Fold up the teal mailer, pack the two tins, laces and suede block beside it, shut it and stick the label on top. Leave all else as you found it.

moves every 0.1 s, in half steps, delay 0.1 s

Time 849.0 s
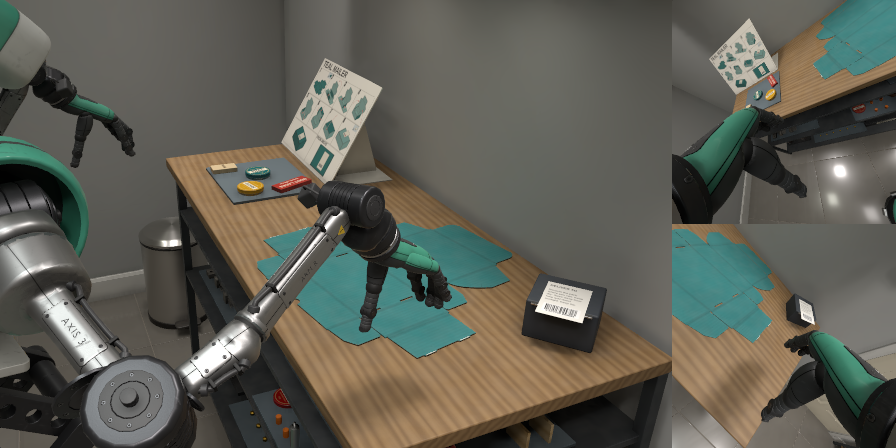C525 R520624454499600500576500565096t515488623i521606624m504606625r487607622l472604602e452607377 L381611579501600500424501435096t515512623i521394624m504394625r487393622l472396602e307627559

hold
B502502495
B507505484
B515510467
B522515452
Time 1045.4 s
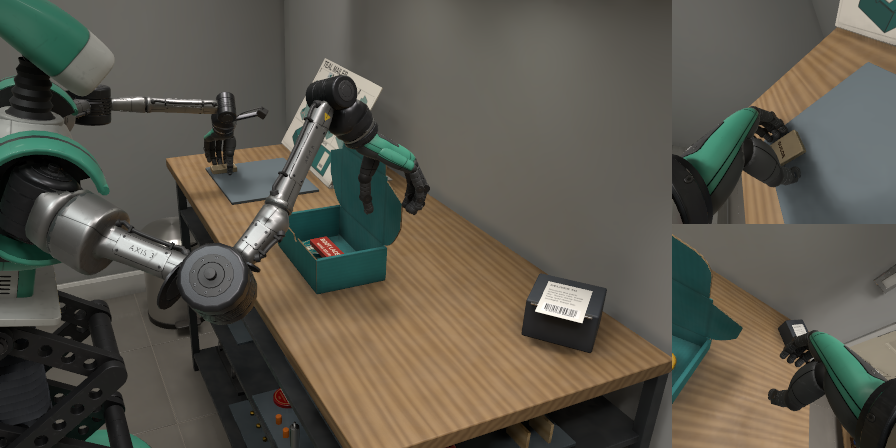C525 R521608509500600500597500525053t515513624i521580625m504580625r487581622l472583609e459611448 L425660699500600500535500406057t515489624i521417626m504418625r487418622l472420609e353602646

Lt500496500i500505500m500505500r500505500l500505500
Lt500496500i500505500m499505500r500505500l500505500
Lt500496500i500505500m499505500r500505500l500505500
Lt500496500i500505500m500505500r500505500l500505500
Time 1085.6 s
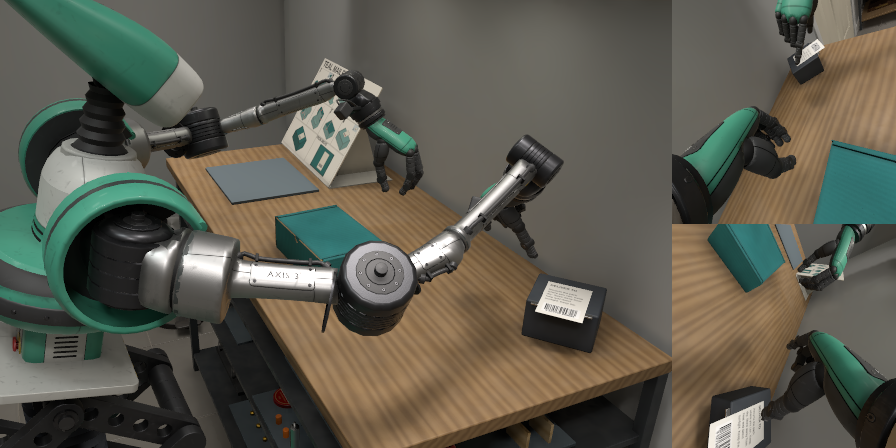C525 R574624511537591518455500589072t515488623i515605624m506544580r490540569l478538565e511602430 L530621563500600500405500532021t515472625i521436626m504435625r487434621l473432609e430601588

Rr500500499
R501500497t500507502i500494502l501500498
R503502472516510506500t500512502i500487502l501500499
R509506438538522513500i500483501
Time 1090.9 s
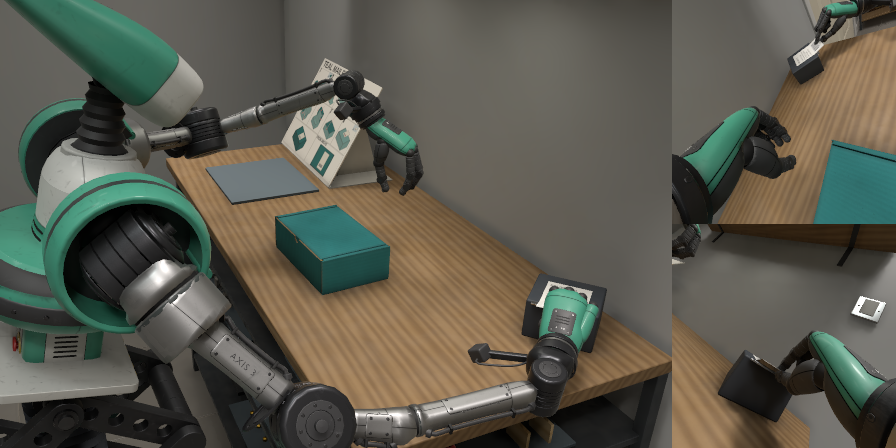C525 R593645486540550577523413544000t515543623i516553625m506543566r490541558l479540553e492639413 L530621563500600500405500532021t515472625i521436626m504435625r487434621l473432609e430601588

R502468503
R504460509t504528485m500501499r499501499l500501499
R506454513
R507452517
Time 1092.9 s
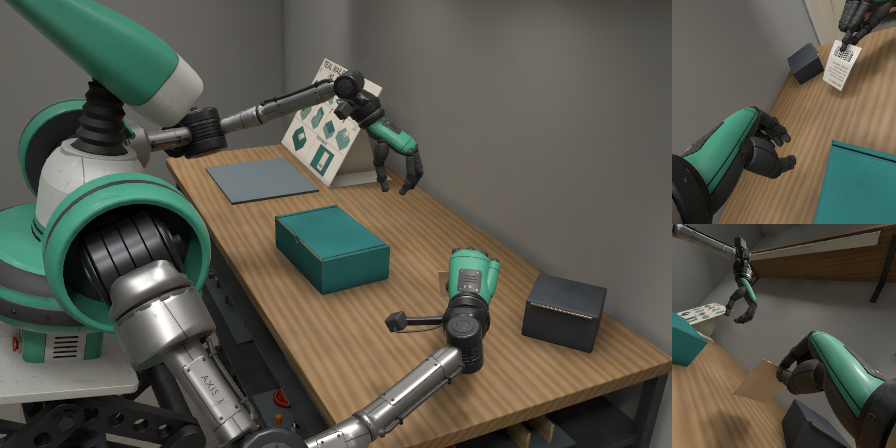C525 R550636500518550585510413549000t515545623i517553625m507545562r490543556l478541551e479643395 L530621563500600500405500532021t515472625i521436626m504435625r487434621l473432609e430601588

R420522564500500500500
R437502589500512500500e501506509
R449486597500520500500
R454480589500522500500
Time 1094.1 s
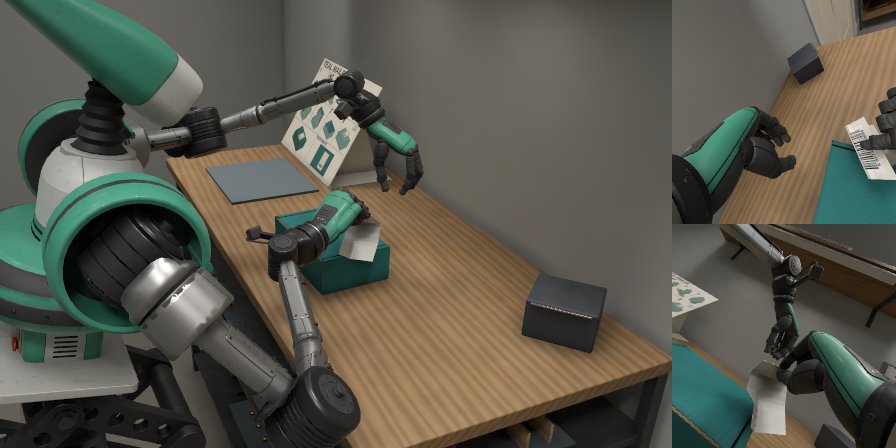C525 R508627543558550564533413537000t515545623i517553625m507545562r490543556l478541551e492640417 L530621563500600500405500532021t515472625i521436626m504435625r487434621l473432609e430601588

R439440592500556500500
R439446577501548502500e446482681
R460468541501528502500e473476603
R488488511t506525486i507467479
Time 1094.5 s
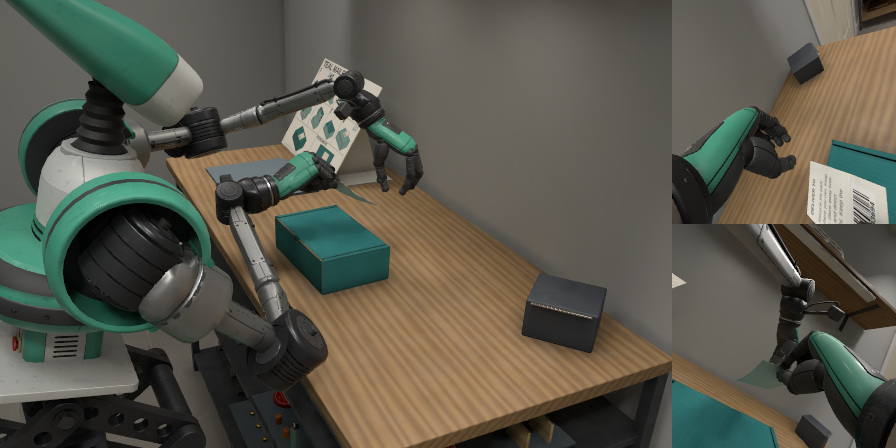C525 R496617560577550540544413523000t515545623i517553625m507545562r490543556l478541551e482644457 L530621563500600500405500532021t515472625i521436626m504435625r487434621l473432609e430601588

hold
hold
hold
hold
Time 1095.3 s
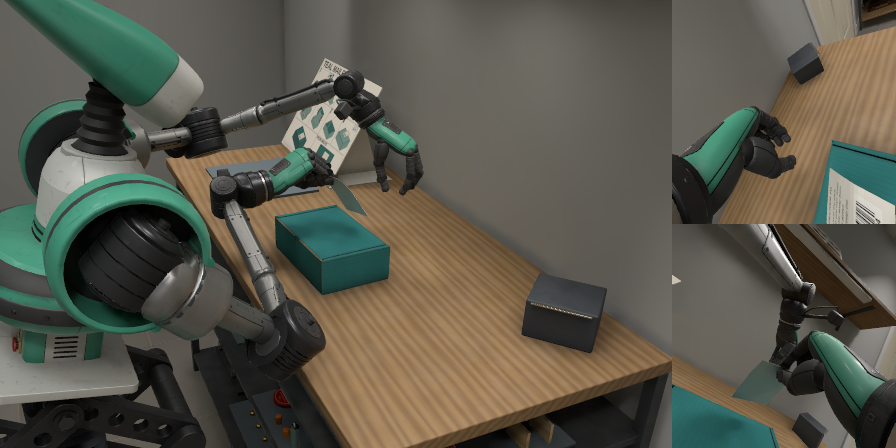C525 R496616560577550539545413522000t515545622i517553625m507545562r490543556l478541551e481643461 L530621563500600500405500532021t515472625i521436626m504435625r487434621l473432609e430601588

R501512502507506503500e501494504
R504526502514510507500e504490509
R507532503518514509500e505486514
R507530503518514509500e503488515
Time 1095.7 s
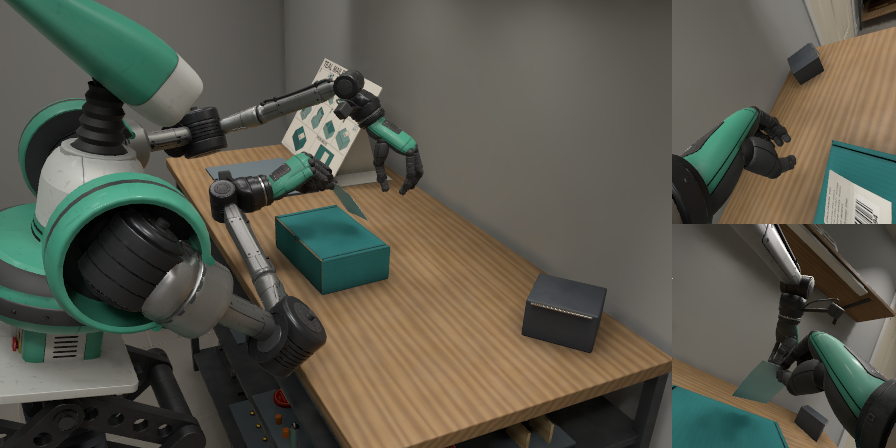C525 R497620560577550539548414515000t515545622i517553625m507545562r490543556l478541551e481642462 L530621563500600500405500532021t515472625i521436626m504435625r487434621l473432609e430601588

R504516502e499492510
R500506500504502502500t506525487e501498504
hold
hold
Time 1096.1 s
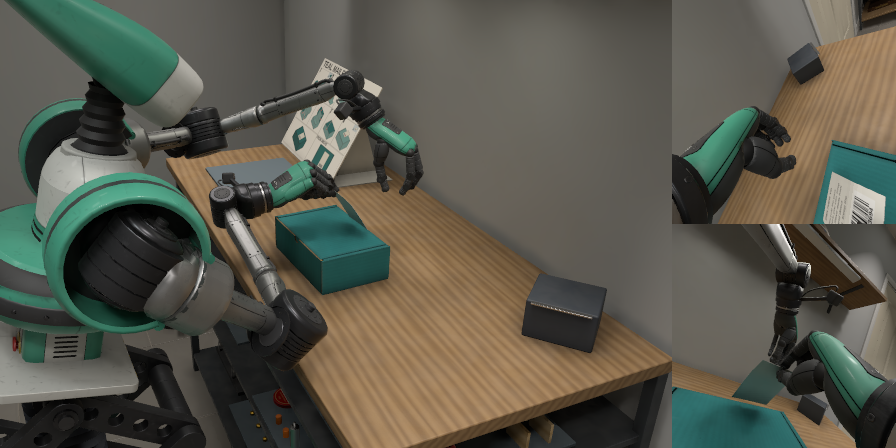C525 R497623560578550538552415506000t515545622i517553625m507545562r490543556l478541551e481640464 L530621563500600500405500532021t515472625i521436626m504435625r487434621l473432609e430601588

R500498500
hold
R500498500
R502498499
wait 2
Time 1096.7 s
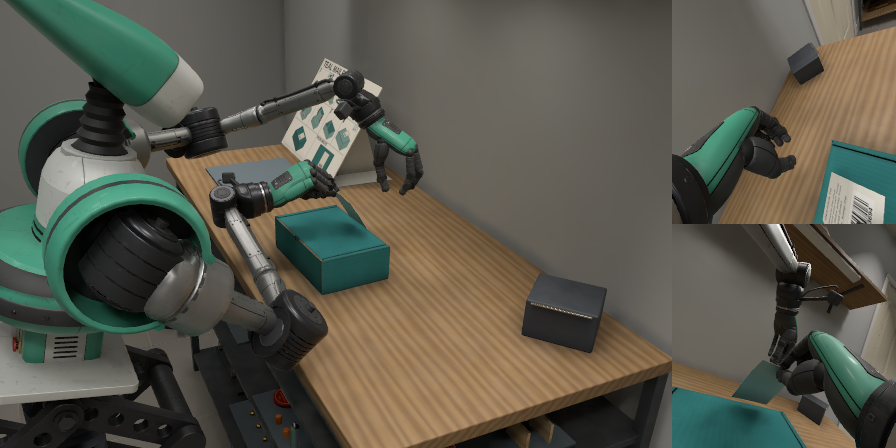C525 R497623560578550538552415506000t515545622i517553625m507545562r490543556l478541551e481640464 L530621563500600500405500532021t515472625i521436626m504435625r487434621l473432609e430601588

hold
R494514499e504494499
R489528495e511490498
R484534491e507498496
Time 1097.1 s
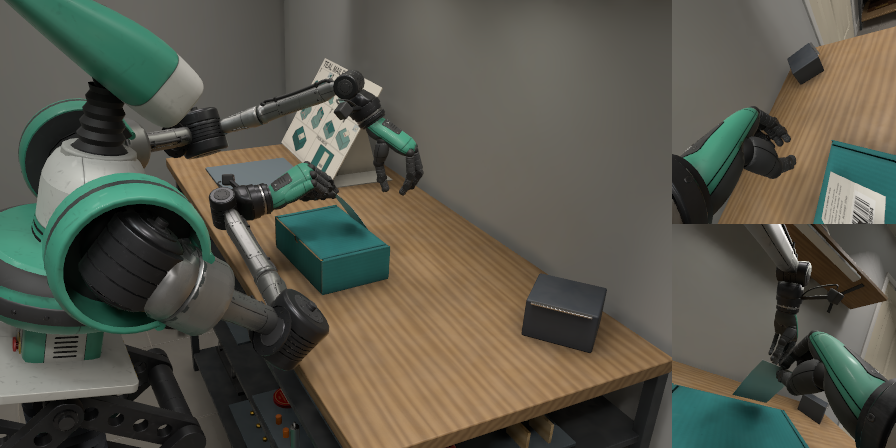C525 R497625560578550538552415506000t515545622i517553625m507545562r490543556l478541551e482640464 L530621563500600500405500532021t515472625i521436626m504435625r487434621l473432609e430601588

R479534487e496508493 L494502499500504500500
R477534487e490514492 L464512497499526498500
R478532488t507525488i507467479 L431526498498550497500
R478536493e482524491 L413538500498560497500
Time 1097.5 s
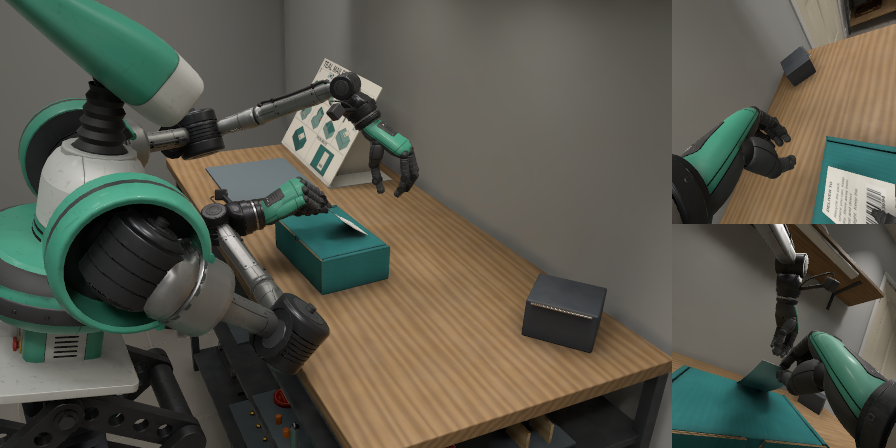C525 R493632558578550538552415506000t515545622i517553625m507545562r490543556l478541551e482640463 L525623563501600499409501542021t515472625i521436626m504435625r487434621l473432609e428602589

R484536494 L413544500498558497500
R487538495 L423556501498546497500
R491536494 L437566504499530498500
R492524496 L459568504500516500500
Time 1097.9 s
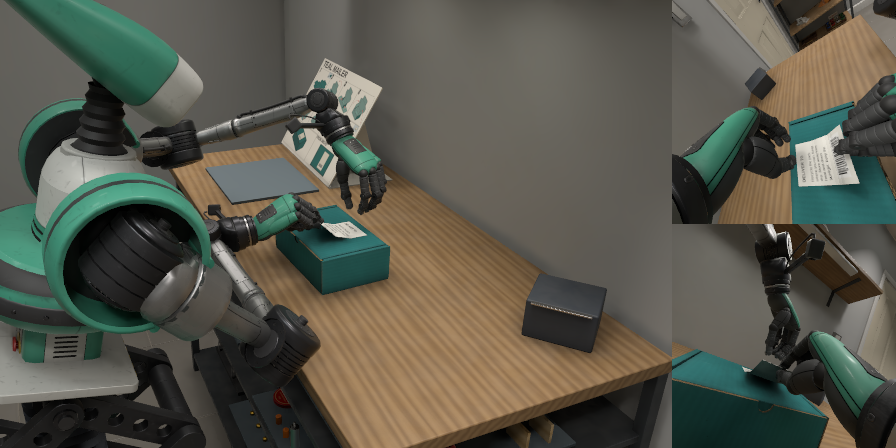C525 R489641556578550538552415506000t515544623i517553625m507545562r490543556l478541551e478645460 L508635563503600498432504573021t515472625i521436626m504435625r487434621l473432609e412611595

L478560503
L491546501
L497534502
L498526501
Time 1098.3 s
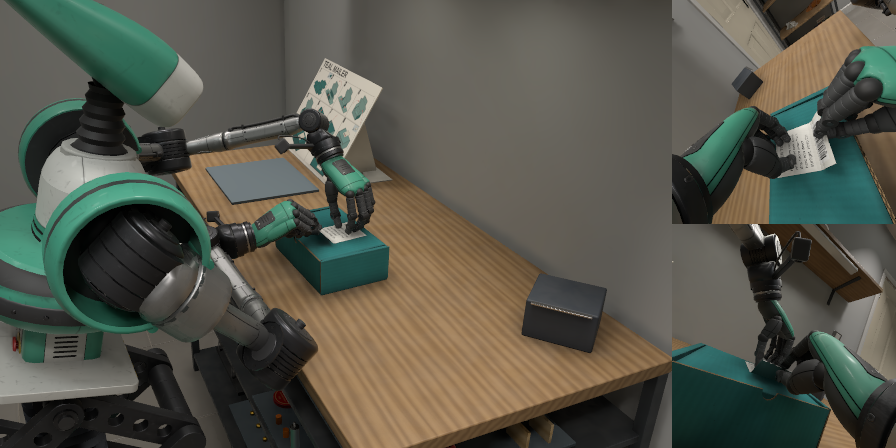C525 R489642556578550538552415506000t515544623i517552625m507545562r490543556l478541551e478646460 L505643564503600498434504575020t515471625i521436626m504435625r487434621l473432609e409614595

Lt500501500
L502526499t500502500
hold
Rt505520491i505474486 Lt500503501
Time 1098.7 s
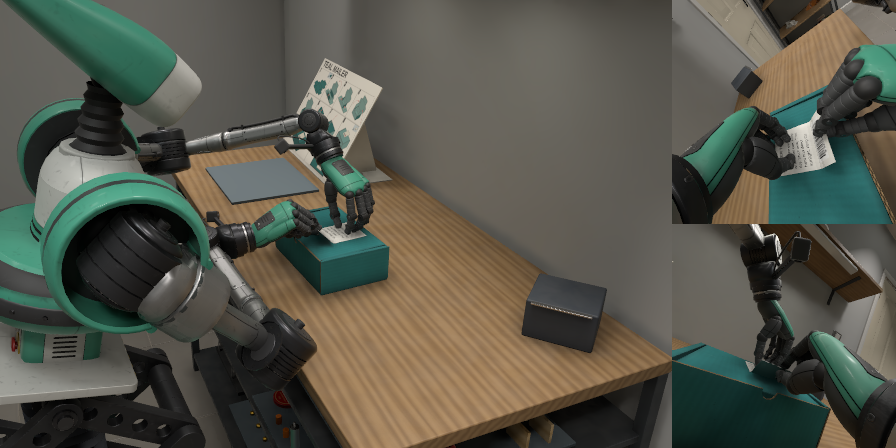C525 R489642556578550538552415506000t515544623i517552625m507545562r490543556l478541551e478646460 L505643564503600498434503575020t515470624i521436626m504435625r487434621l473432609e409614595

R501494502t502507497i502491496
R503492501t500499500i500501500 Lt500499500i500502499
R503490501t500499500i500501500 Lt501493498i500505498m500502499
R506492501t500499500i499502500 Lt501487497i500508498m500504499
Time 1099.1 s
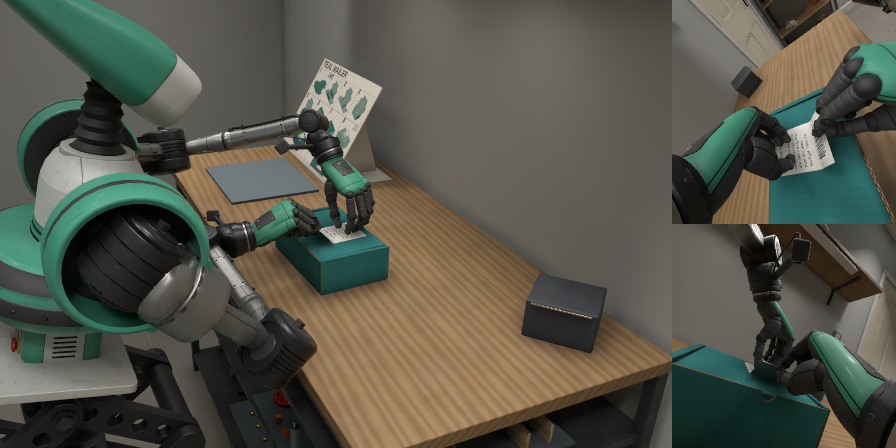C525 R489641556578550538552415506000t515541624i517553625m507545562r490543556l478541551e478646460 L505643564503600498434503575019t515470623i521437625m504435625r487434621l473432609e409614595

R506492501t500499499i499503500 Lt502483496i500508498m500504499
R506494501t500496500i499506500m500500502r500499501l500499501 Lt502481494i500507498m500504499
R504494499t501490500i499509500r500499502l501498503 Lt502485496i500503499
R502494499t501489500i499508500m500498507r500498506l501498505 Lt501496499m500501500r500508500l500508500
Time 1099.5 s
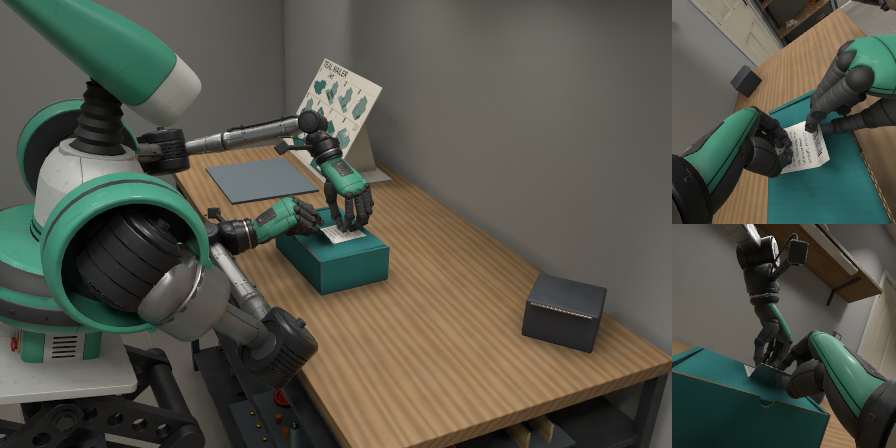C525 R490640556578550538552415506000t514537624i516557625m507545563r490543556l478541552e478645460 L504644564503600498434503575002t516460621i521446622m504439623r487434621l473432609e409614595

R497496499t502490500m500498508r500499504 Lt500503502i500496502m500498502
R494500499t502493500r500497504 Lt500505502
R491500497t503497500m500501504r500499505l500500502 Lt500505502i500495502
R486500493t503500500m500500502 Lt500506502m500497501
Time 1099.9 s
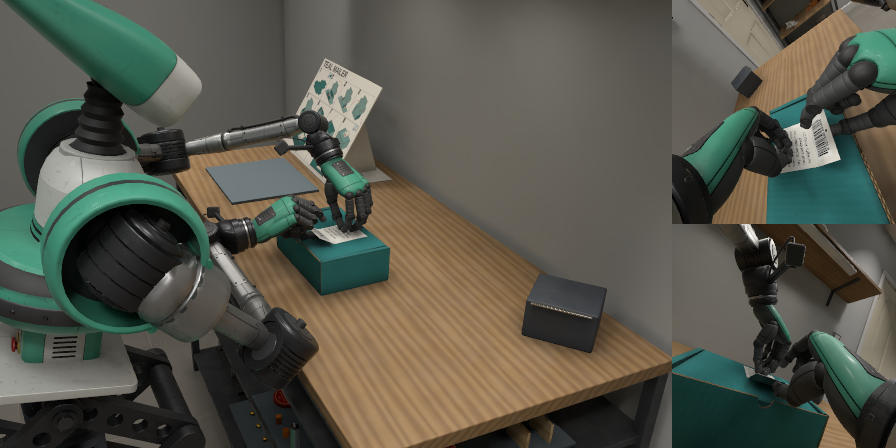C525 R489640556578550538552415506015t513524624i516564625m507543571r490540562l479539556e478645460 L505643564503600498434504575003t516461621i520446623m505440624r487442621l473440609e408615595

R480498492t503503499m500500502l500500502 Lt500507502i500495502
R473498489t502504499l500500502 Lm499497501
R471498488t501505499r500500501 Lt497507502
R468498488t500506499m499500501 Li500495501m500498501
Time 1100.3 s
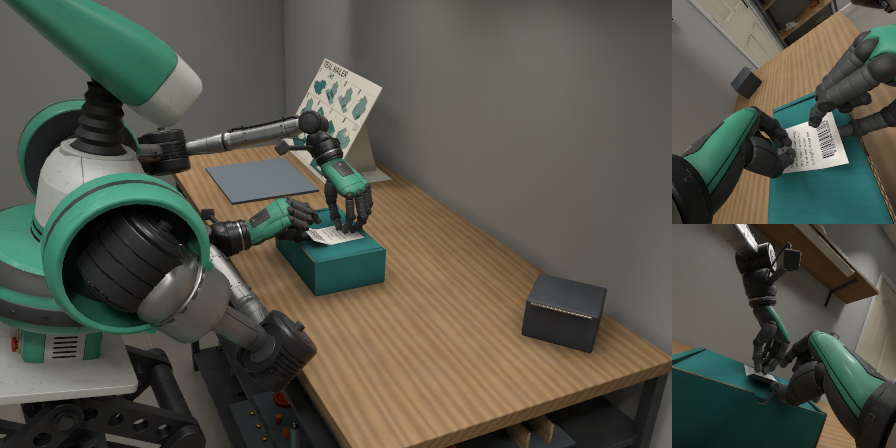C525 R486640554578550538552415506015t516523624i515564625m507543573r490540566l478539559e477646459 L505643563503600497434504575007t521464622i521444624m504438624r487442621l473440609e409615595

R465496487t500506499e479516497 Li500492501m500498501r500492500l500493500
R467496486t499506499e477518494
R476496490t498506499 Lt494506502r500494500
Rt498501500 Lm500498501
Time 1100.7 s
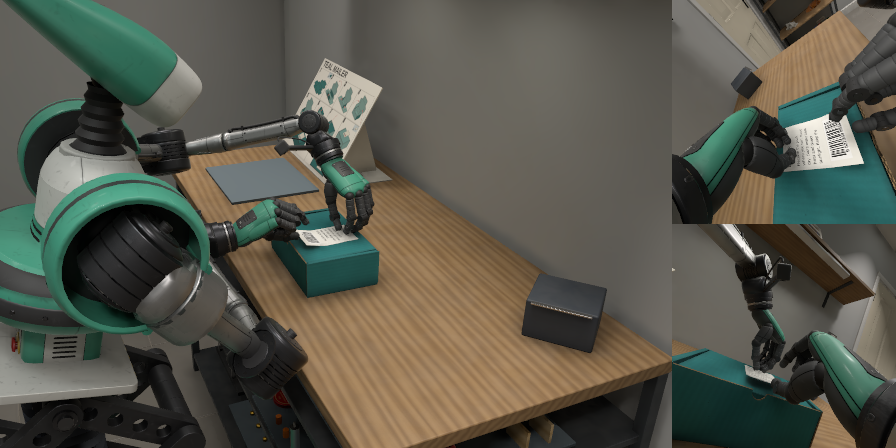C525 R480639551578550539552415506010t517529624i516564625m506543574r490540566l478539559e474649459 L505643563503600497434504575010t521463622i520440624m504438624r487436621l473434609e409615595

hold
Lt495506502
Lt495503502i500499501m500499501
Lt495500501i500500501m500500501
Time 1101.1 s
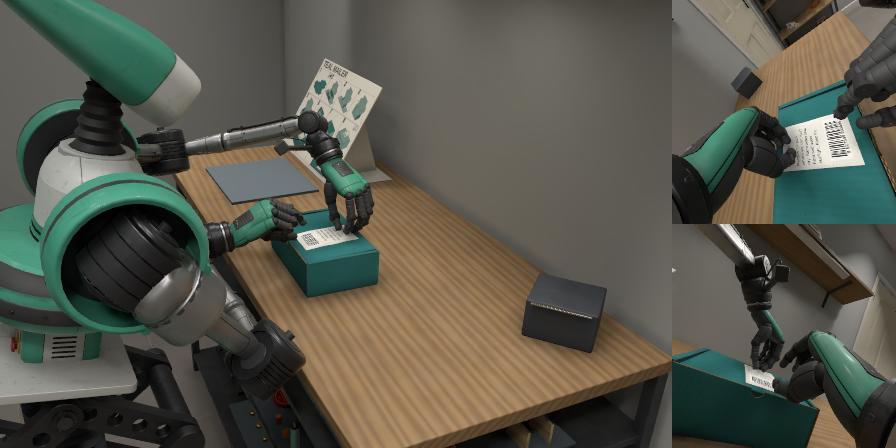C525 R480639551578550538552415506009t515530624i516564625m506543574r490540566l478539559e474649458 L504643563503600497434504575010t521463622i520439624m504437624r487435621l473433609e408615595

R505502504 Lt495499500i500501500
R506504506 Lt495502501i500499500
R505504504 Lt496504501m500499500
Lt496505502i500498501
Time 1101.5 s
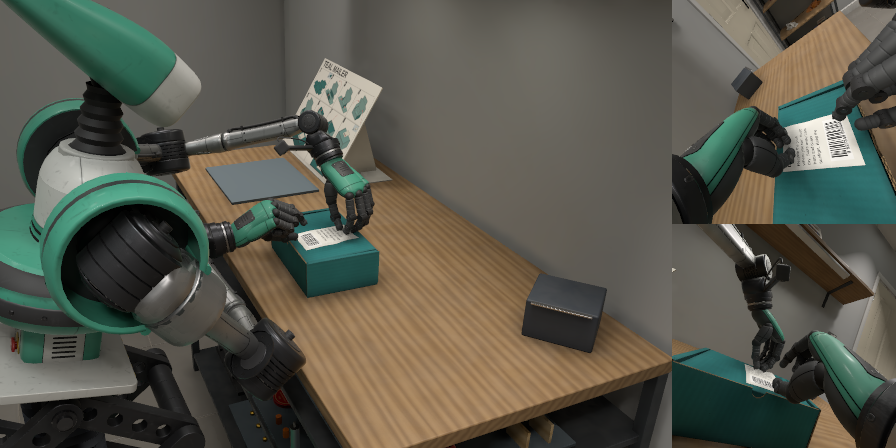C525 R480639551578550538552415506009t515530624i516564625m506543574r490540566l478539559e474649458 L505643563503600497434504575008t519462622i521440624m504438624r487435621l473433609e408615595

Lt497506502i500497501
Lm500498501
R505494497t500494500i500505500 L501516502t498507502
R513466479t500489500i500511500e497514481 L499498503
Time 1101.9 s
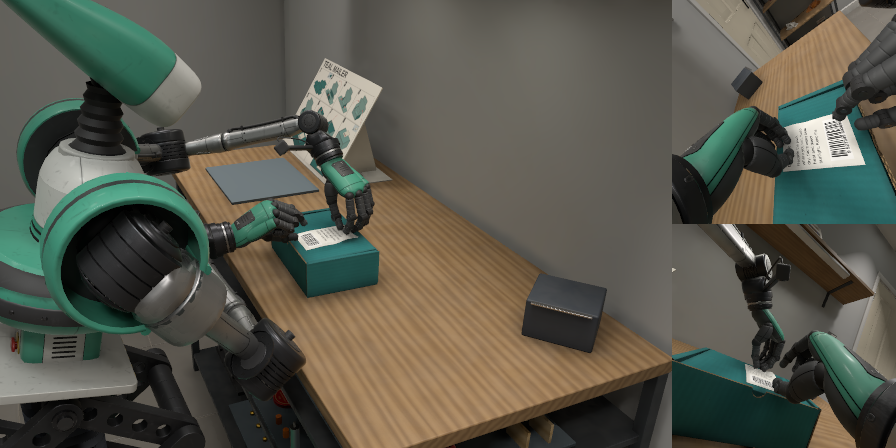C525 R480639551578550538552415506009t515530624i516564625m506543574r490540566l478539559e474649458 L505643563503600497434504575009t517462622i521439624m504437624r487435621l473433609e408615595

R522444461t500484500i499516500e489524462 L493482497501502502500e496486505
R530444441t500482500i499518500e498522446 L473478482500510500500
R533454427t500482500i500518500 L453482466500516500500t499504501i500498500
R536466420t500482500i500517500 L443498466500512500500
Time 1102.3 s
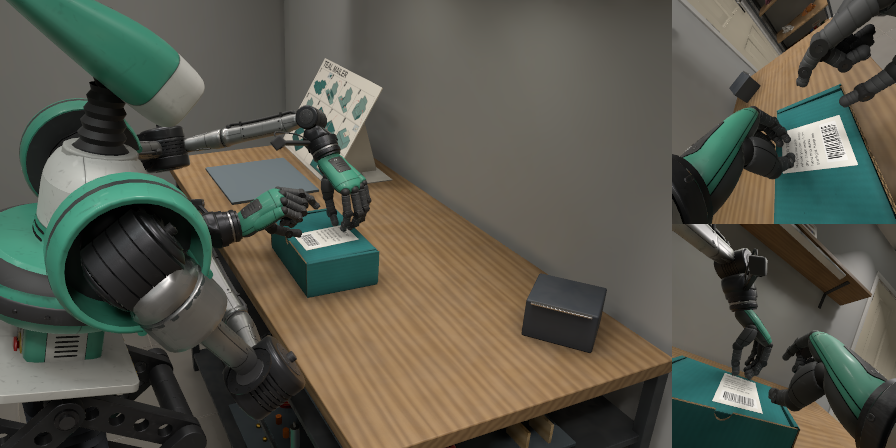C525 R485630542577551538552415507037t515511624i515583625m506543574r490540566l478539559e473653452 L501641561502600497437504578017t516469624i521437625m504436625r487435621l473433609e407613596

R540470420t500482500i500517500 L452508475
R542472419t500485499i500514499e535490426 L471518488
R536476428 L488524496
R520486458 L497524499
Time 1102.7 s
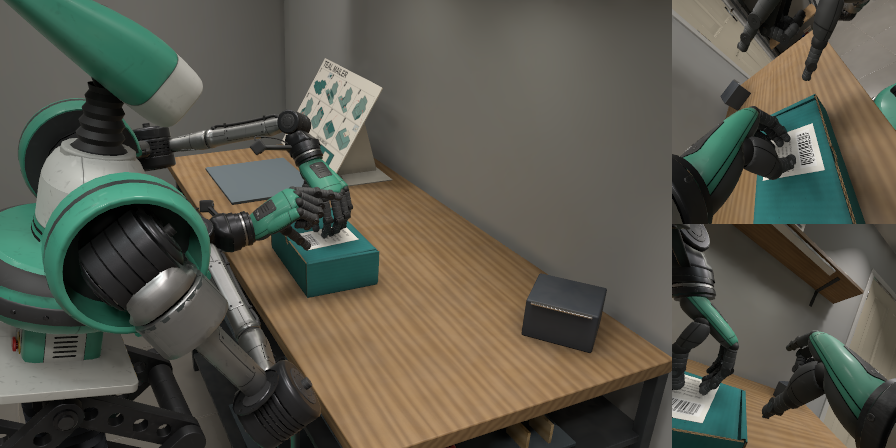C525 R493623525577550539552415507069t515490624i515604624m506543574r490540566l478539559e479652437 L493642557503600497440504580021t515471624i521435625m504436625r487435621l473433609e400613597

R505496487 L500520500
L500520500
R502502503 L501516502
L503504501
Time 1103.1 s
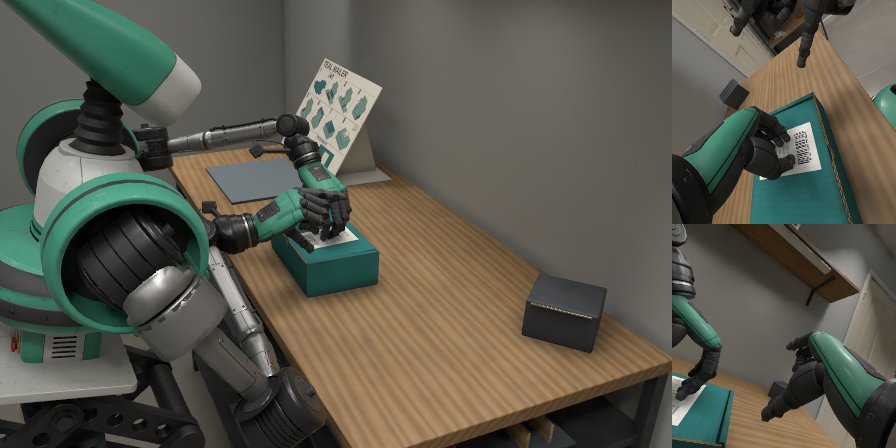C525 R494622522578550538552415506071t515488623i515604624m506543574r490540566l478539559e481651431 L492644557503600498440503580020t515470624i521435625m504436625r487435621l473433609e399614597

L499490498
L489482495
L476478490
L463490484
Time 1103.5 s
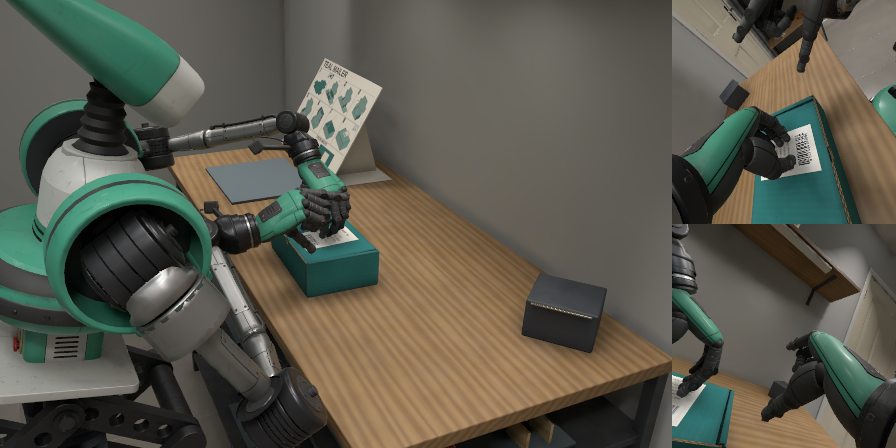C525 R495622522578550538552415506071t515488623i515604624m506543574r490540566l478539559e481652432 L490641556502600497440504580021t515471624i521435625m504436625r487435621l473433609e398613598

L461504485
L474516491
L489522495
L499524498
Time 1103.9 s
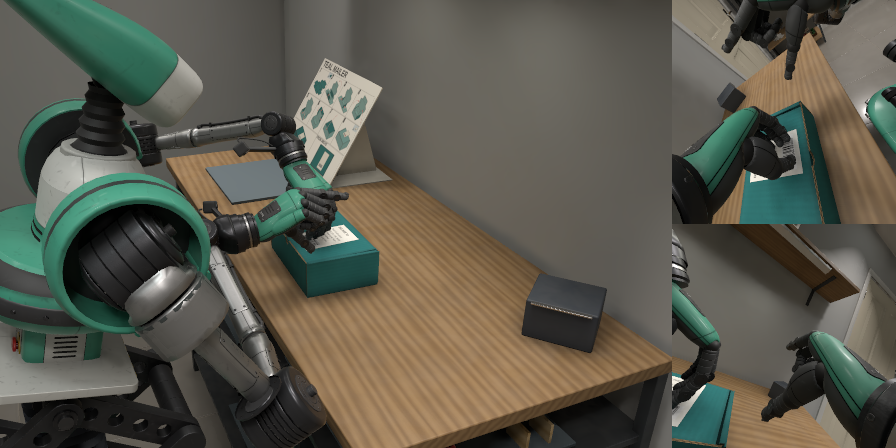C525 R495622522578550538552415506071t515488623i515604624m506543574r490540566l478539559e481652432 L485643554502600497440504580021t515471624i521435625m504436625r487435621l473433609e393612598

L500520500
L500518500
L500514500
L502504499
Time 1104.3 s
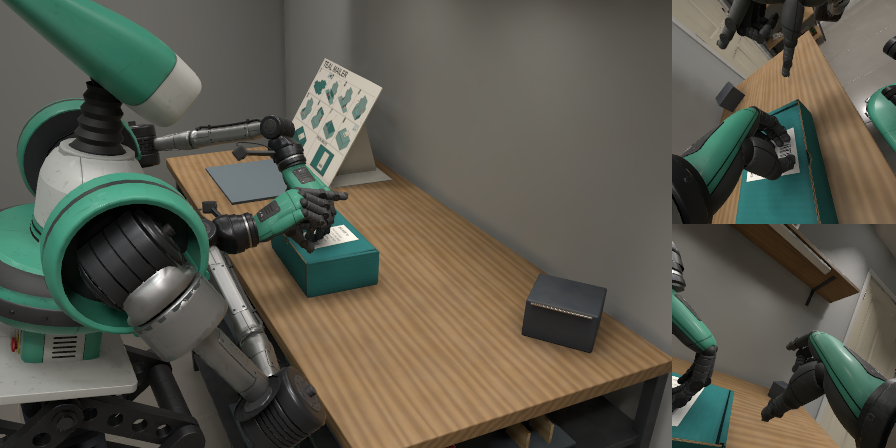C525 R494622522578550538552415506071t515488623i515604624m506543574r490540566l478539559e481651431 L484644554502600498440503580020t515471624i521435625m504436625r487435621l473433609e392613598

L502490499
L502478499
L500470500e502486503
L499480498
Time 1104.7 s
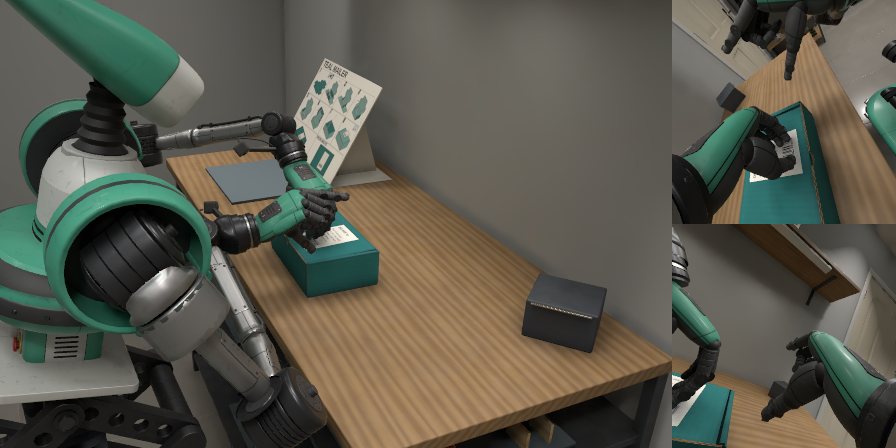C525 R495622522578550538552415506071t515488623i515604624m506543574r490540566l478539559e481652432 L485641554502600497440504580021t515471624i521435625m504436625r487435621l473433609e393612598

L500492500
hold
hold
hold
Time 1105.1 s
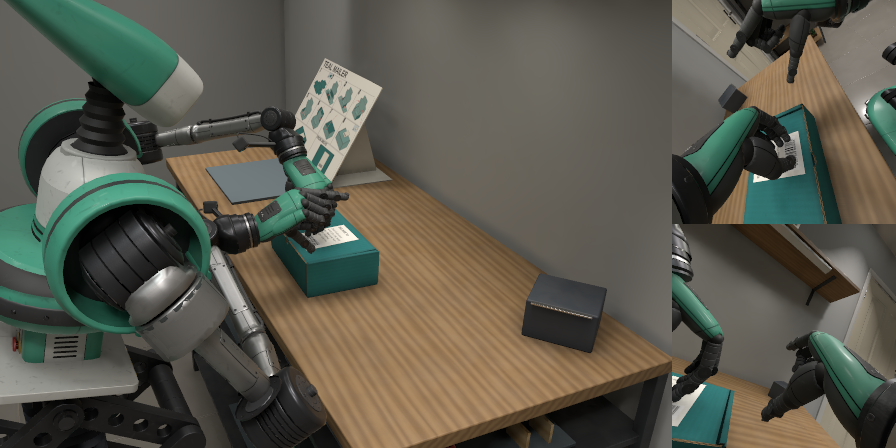C525 R495622522578550538552415506071t515488623i515604624m506543574r490540566l478539559e481652432 L485639554502600497440504580021t515471624i521435625m504436625r487435621l473433609e393611599

hold
R498498497
hold
hold
R499500498
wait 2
L493468522500492500500t500506500i500494500m500493500r500494500l500493500
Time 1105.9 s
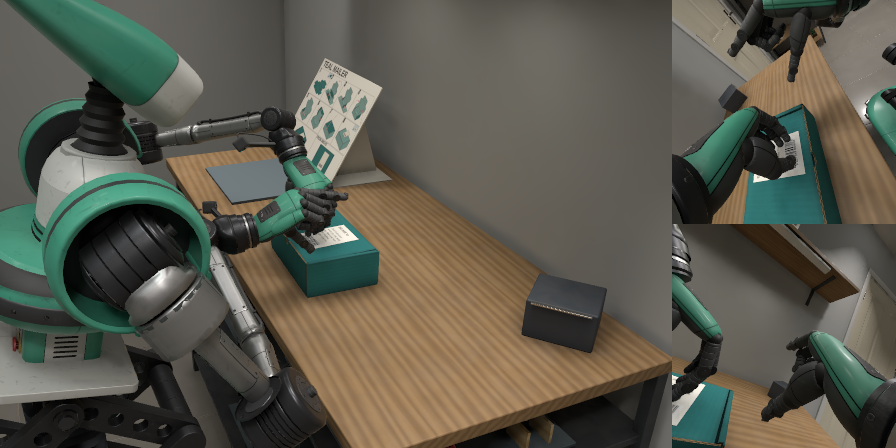C525 R495622522578550538552415506071t515488623i515604624m506543574r490540566l478539559e481652431 L485639554502600497440504580021t515471624i521435625m504436625r487435621l473433609e393611599

L484438547501482502500t500511500i500489500m500488500r500488500l500488500
L474434573501466502500t500516500i500484500m500484500r500486500l500486500
L468452589501456502500t500518500i500483500m500483500r500484500l500483499
L464464601501448502500t500519500i500482500m500482500r500482500l500486499
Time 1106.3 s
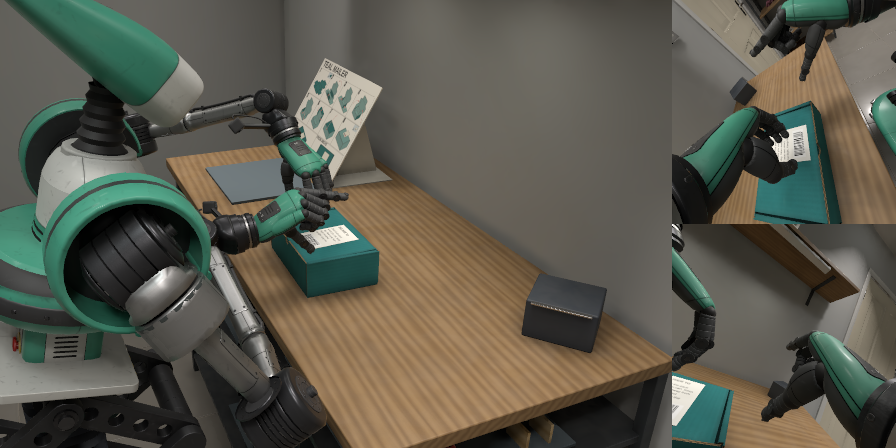C525 R495622522577550538552415506071t515488623i515604624m506543574r490540566l478539559e481652431 L482630562502600498430503572041t515481624i521425625m504425625r487424622l473422610e388606600

L463468607501444502500t500519500i500482500m500482500r500481500l500487497
L465468606501444502500t500518499i500483500m500482500r500484500l500488495
L465468606501444502500t500513498i500487499m500486500r500487500l499489495
L465468606501446502500r500492500l499492496
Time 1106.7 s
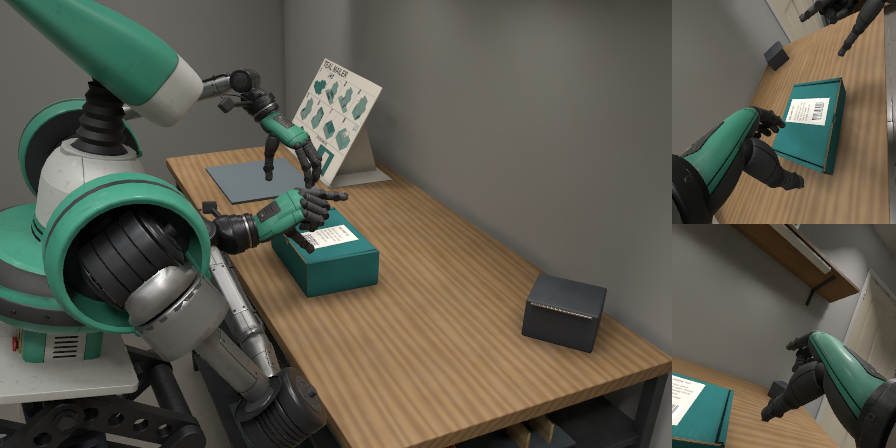C525 R494622522577550538552415506071t515488623i515604624m506543574r490540566l478539559e481652431 L475623584502600499408502540089t515505625i521401625m504402626r487402622l473404607e372597599

L466472600501450502500r500495500l499494497
L479482565503468501500
L492494524503486501500
R500500500
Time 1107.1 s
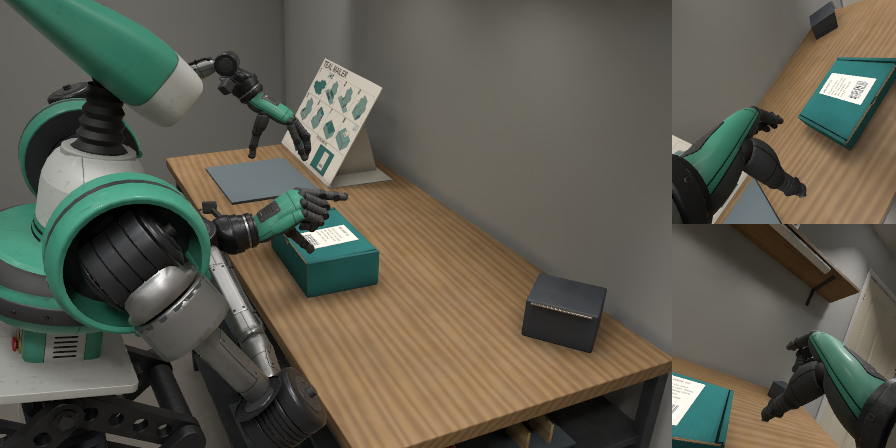C525 R494622522578550538552415506071t515488623i515604624m506543574r490540566l478539559e481652431 L468618603501600499400501507096t515512623i521394624m504394626r487393622l472396602e363592597

hold
hold
hold
hold
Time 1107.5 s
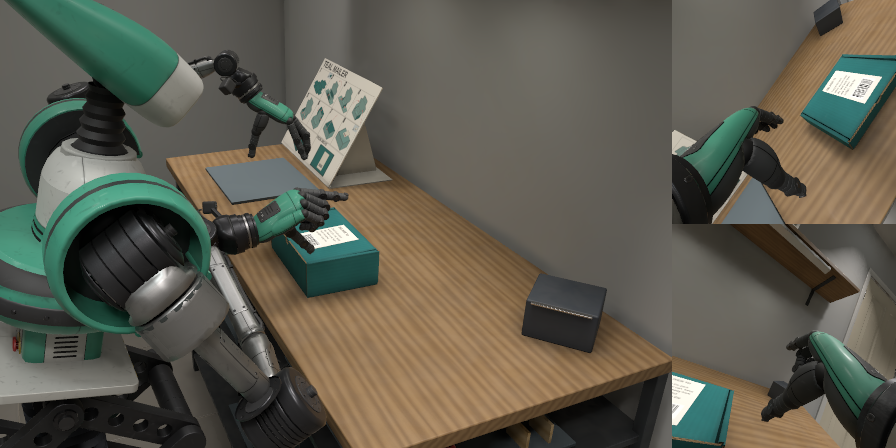C525 R494622522578550538552415506071t515488623i515604624m506543574r490540566l478539559e481652431 L469618603501600500400501506096t515512623i521394624m504394626r487393622l472396602e363592597

hold
hold
hold
hold
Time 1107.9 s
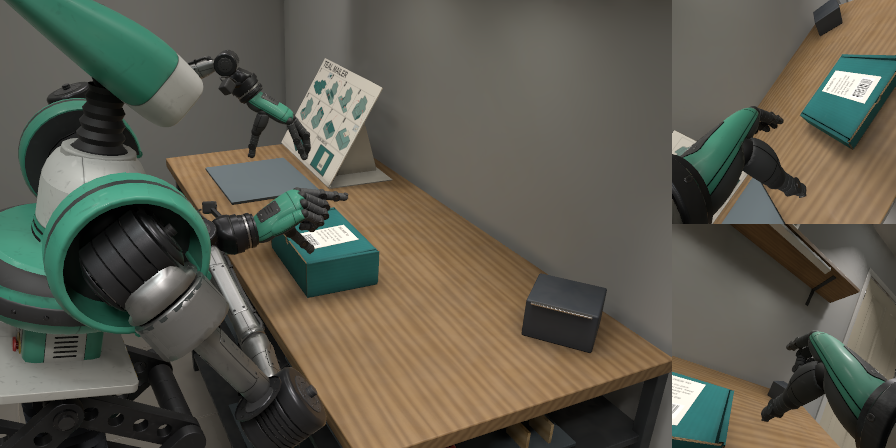C525 R494622522578550538552415506071t515488623i515604624m506543574r490540566l478539559e481652431 L469618603501600500400501506096t515512623i521394624m504394626r487393622l472396602e363592597

hold
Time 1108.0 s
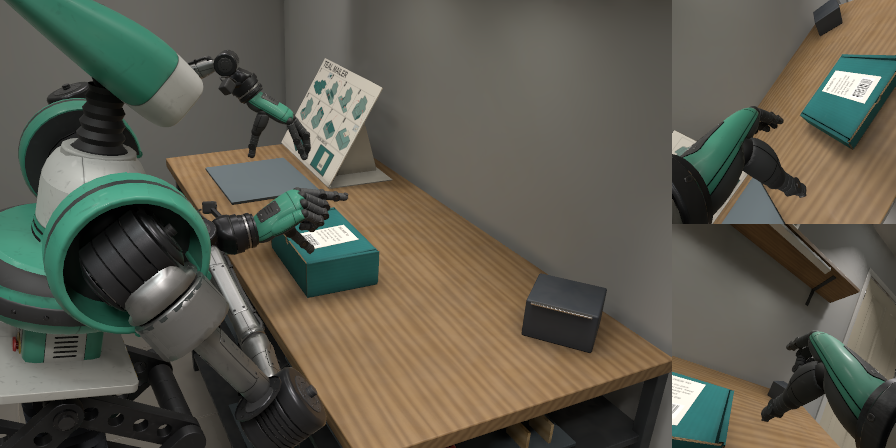C525 R494622522578550538552415506071t515488623i515604624m506543574r490540566l478539559e481652431 L469618603501600500400501506096t515512623i521394624m504394626r487393622l472396602e363592597

hold
hold
hold
hold
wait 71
done
